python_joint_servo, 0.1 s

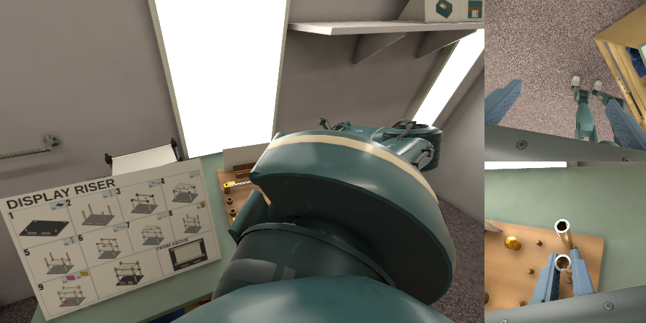R joints 104 122 -127 54 -41 40 -66, 117 -821 77, 58 -29 -76, -45 -90 0, 15. L joints 120 68 -107 107 -76 97 -142, 415 339 300, 0 0 -100, 0 -100 0, 110. Torso joints 481. Base. Head -64 38. Camera 67 -78 571, 34 -70 -62, -90 -44 0
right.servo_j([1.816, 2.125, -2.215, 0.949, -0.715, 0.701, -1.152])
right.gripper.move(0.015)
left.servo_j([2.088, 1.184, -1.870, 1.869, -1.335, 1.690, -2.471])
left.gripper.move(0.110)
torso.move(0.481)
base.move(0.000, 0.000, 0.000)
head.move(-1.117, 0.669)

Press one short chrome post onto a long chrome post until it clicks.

right.servo_j([1.719, 2.129, -2.129, 1.005, -0.715, 0.719, -1.102])
right.gripper.move(0.000)
